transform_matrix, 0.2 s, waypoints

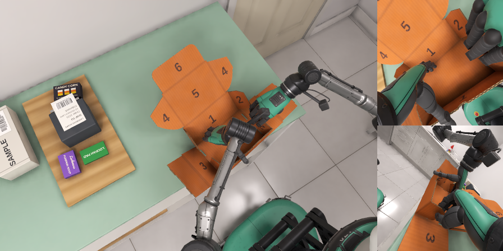R 503 -109 58, 5 21 -98, 3 98 21, 2, tips 15 40 123, 20 56 125, 4 58 125, -12 52 120, -28 54 110. L 500 31 40, -45 2 -90, -90 2 45, 96, tips 16 32 111, 22 -124 112, 3 -122 114, -13 -126 109, -29 -120 89. Base. Camera 393 317 962, 26 -24 -94, -63 -78 2
right matrix: -0.998 0.028 0.049 0.503 0.037 0.978 0.205 -0.109 -0.042 0.207 -0.978 0.058; gripper: 0.002; thumb: 0.015 0.040 0.123; index: 0.020 0.056 0.125; middle: 0.004 0.058 0.125; ring: -0.012 0.052 0.120; little: -0.028 0.054 0.110
left matrix: -0.025 -0.895 -0.445 0.500 -1.000 0.019 0.018 0.031 -0.008 0.445 -0.895 0.040; gripper: 0.096; thumb: 0.016 0.032 0.111; index: 0.022 -0.124 0.112; middle: 0.003 -0.122 0.114; ring: -0.013 -0.126 0.109; little: -0.029 -0.120 0.089
base: 0.000 0.000 0.000

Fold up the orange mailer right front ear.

right matrix: -0.999 0.033 0.040 0.504 0.041 0.977 0.208 -0.109 -0.032 0.209 -0.977 0.056; gripper: 0.025; thumb: 0.015 0.024 0.124; index: 0.020 0.070 0.124; middle: 0.004 0.071 0.125; ring: -0.012 0.067 0.121; little: -0.028 0.068 0.110
left matrix: -0.039 -0.888 -0.459 0.503 -0.999 0.034 0.019 0.033 -0.001 0.459 -0.888 0.023; thumb: 0.012 0.026 0.115; index: 0.021 -0.124 0.112; middle: 0.008 -0.136 0.109; ring: -0.012 -0.126 0.108
